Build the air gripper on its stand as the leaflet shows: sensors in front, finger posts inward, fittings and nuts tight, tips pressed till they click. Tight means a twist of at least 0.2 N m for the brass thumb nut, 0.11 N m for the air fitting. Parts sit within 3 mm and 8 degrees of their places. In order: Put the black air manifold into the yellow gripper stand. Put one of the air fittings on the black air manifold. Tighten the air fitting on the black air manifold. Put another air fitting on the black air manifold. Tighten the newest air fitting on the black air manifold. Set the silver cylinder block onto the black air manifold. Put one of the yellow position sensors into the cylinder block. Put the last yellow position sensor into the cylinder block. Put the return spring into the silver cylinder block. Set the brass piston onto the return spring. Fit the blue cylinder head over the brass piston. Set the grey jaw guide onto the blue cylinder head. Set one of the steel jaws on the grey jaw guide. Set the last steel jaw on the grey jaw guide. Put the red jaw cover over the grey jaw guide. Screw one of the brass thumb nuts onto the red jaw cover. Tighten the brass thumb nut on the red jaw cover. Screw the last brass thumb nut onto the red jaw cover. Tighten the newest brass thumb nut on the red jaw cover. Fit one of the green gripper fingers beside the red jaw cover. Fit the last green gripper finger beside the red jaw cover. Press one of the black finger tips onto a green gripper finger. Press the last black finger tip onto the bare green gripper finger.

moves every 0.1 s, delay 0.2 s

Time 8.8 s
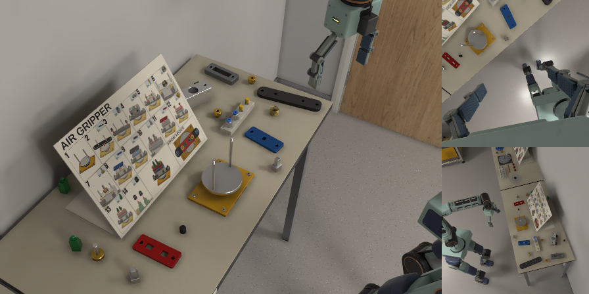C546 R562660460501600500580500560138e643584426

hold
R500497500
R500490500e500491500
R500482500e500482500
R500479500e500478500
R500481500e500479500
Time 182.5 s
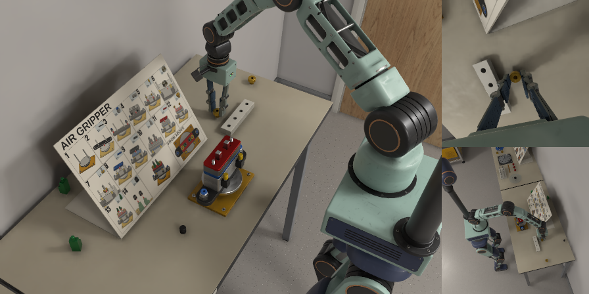C546 R497751535500600500417500555026e538621486

R500495499500499500500
R501485497500498500500
R502471491500492500500
R502458482500484500500e511466482
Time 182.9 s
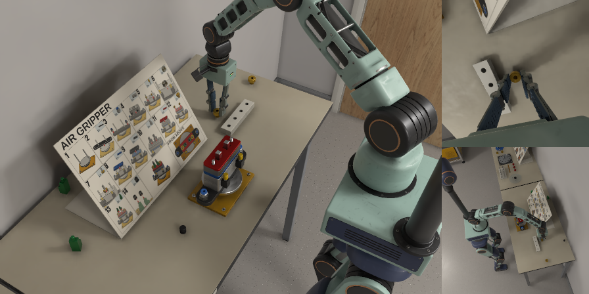C546 R497751535500600500416500555026e538621485

R504452474500477499500e515461477
R505452468499473499500e519462476
R505454465499470499500
R505457462499467499500
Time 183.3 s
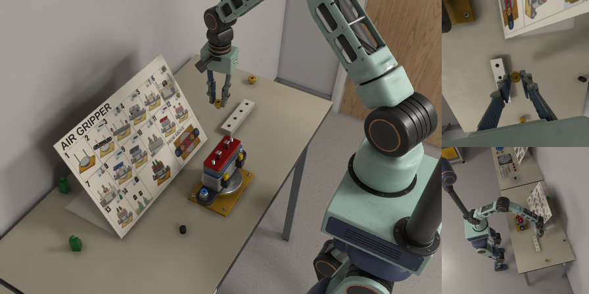C546 R498732526500600500405500530026e545603475

R506459459499464499500
R507462456499462500500
R507468452499459500500
R507477449499456499500
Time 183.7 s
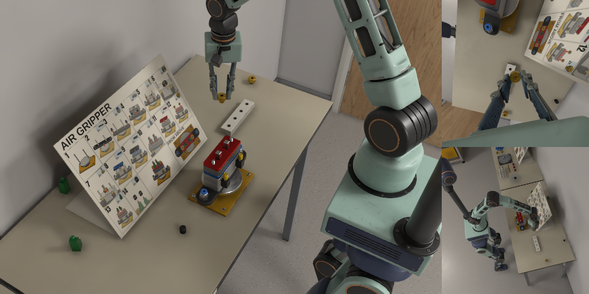C546 R500715511500600500401500487026e553591466

R506486453499459499500
R505494463499468499500
R504499470499474499500
R504501473499476499500e514498505
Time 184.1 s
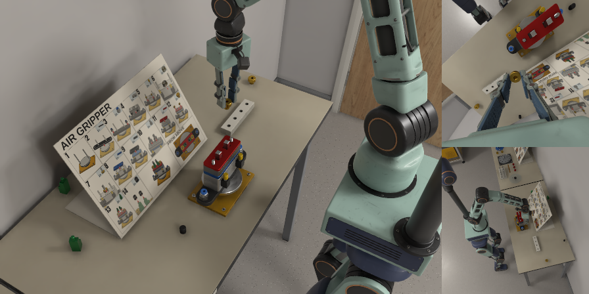C546 R503705491500600501427501432026e564582454

R504504472499476500500e521502519
R505507472499475500500e521506526
R503510477499480500500e514508526
R501513487499489500500e505510524
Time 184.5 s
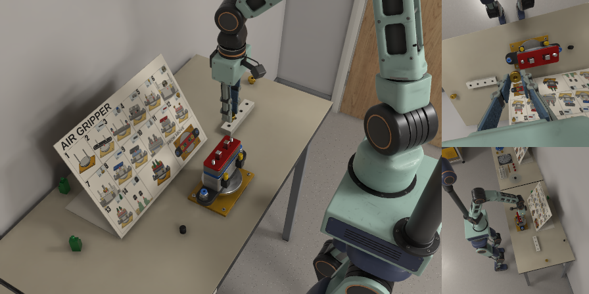C546 R505705478501600500458501409026e570580455

R500512495499496500500e500508517
R499506498
hold
hold
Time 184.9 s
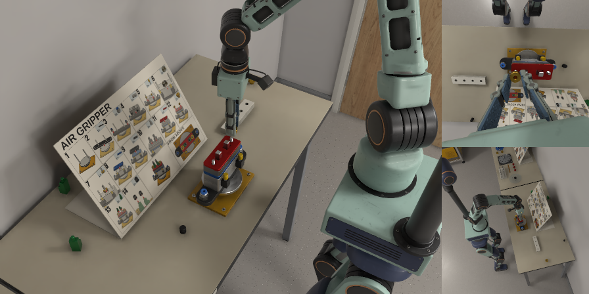C546 R506710472501600500477500403026e573584465

hold
R500501501
R500502501e501503506
R500504500e502504509
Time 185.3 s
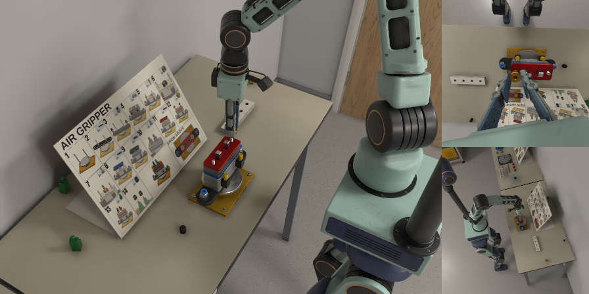C546 R506710471501600500477500403026e573584465

R500504500e502504508
R500504500e501504507
R500504500e501504508
R500504500e501504508
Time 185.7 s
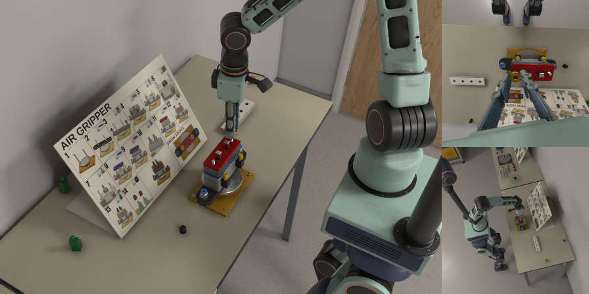C546 R506712471501600500477500403026e573586468

R500504500e501504508
R500503500e501504506
hold
R500501500
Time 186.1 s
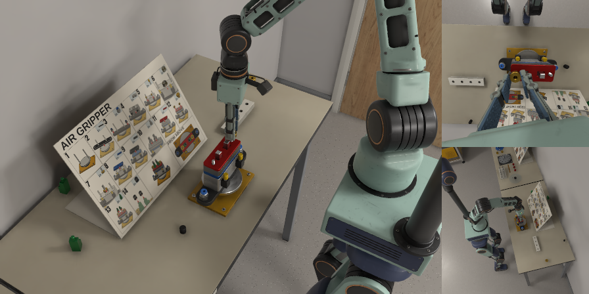C546 R506713471501600500477500403026e573588471

hold
hold
R500501500500515500500
R500501500500538500500
R500501500500553500500
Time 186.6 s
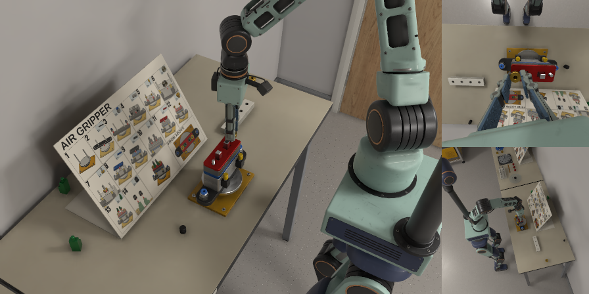C546 R506713471501600500475500403025e573588471

R500501500500556500500
R500501500501556500500
R500501500501557500500
R500501500500557500500
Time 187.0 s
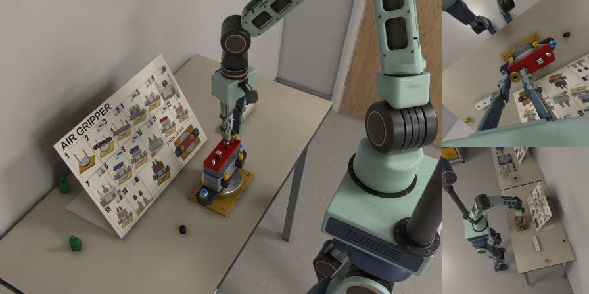C546 R506714471500600499414500448025e569584462

R500501500500557500500
R500501500500556499500
R500501500500556499500
R500501500500557500500
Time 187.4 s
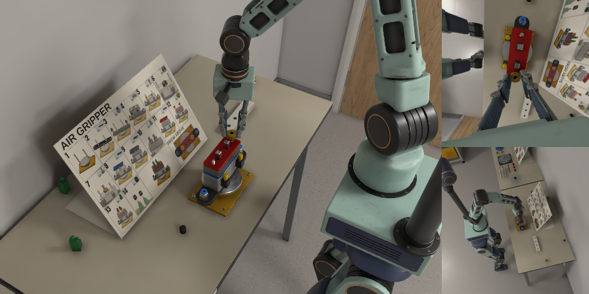C546 R506714471500600500402500521025e567582457

R500501500500557500500
R500501500500557499500
R500501500500557500500
R500501500500557500500
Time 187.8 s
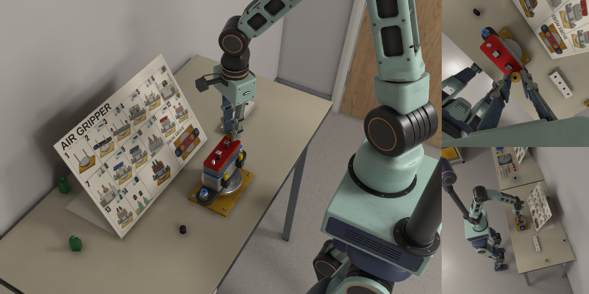C546 R506714471500600500452500588025e564581451

R500501500500556500500
R500501500500556500500
R500501500500557500500
R500501500500558500500
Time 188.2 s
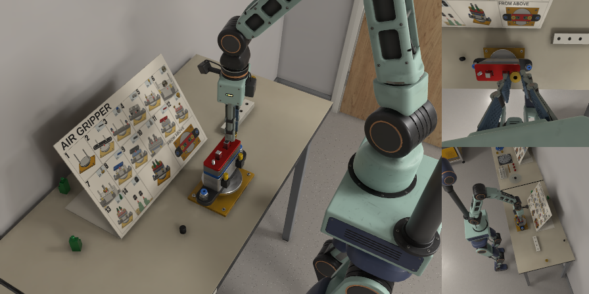C546 R506714471500600500535500594025e562580447

R500501500500557500500
R500501500499557500500
R500501500499556500500
R500501500500556500500
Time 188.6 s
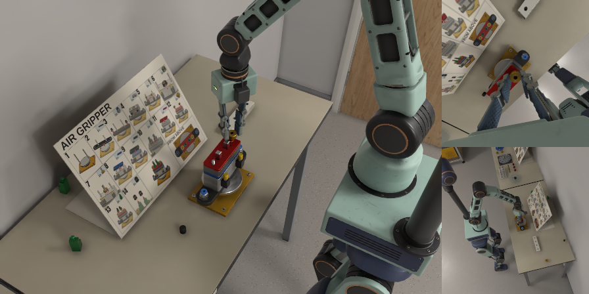C546 R506714471500600500594500534025e559580443

R500501500501557500500
R500501500500557500500e496500496
R500501500500556500500
R500501500500557500500
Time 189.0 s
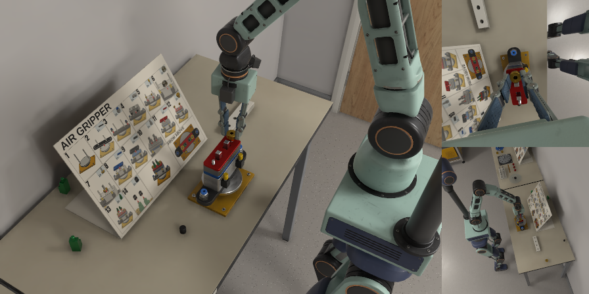C546 R506714471500600500587499451025e557580440

R500501500500557500500
R500501500500557500500
R500501500500557500500
R500501500500548499500
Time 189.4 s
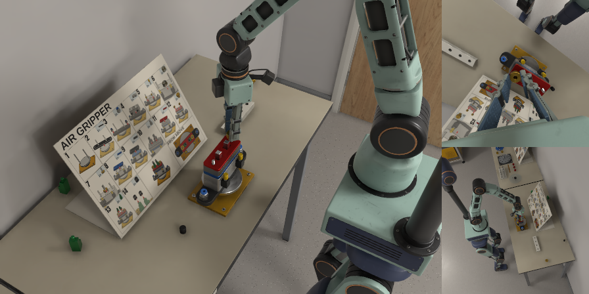C546 R506714471500600500520500402025e555580437

R500501500500535499500
R500501500500527500500e490503486
R501502500500524500500e482506473
R500502500500522499500e476510465
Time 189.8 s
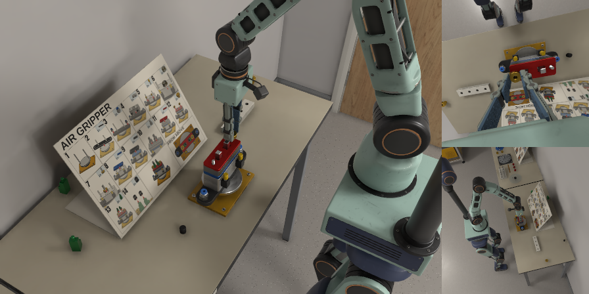C546 R506714471501600500451500413025e553580434

R500501500500514499500e482509474
hold
R500501500501501500500
hold
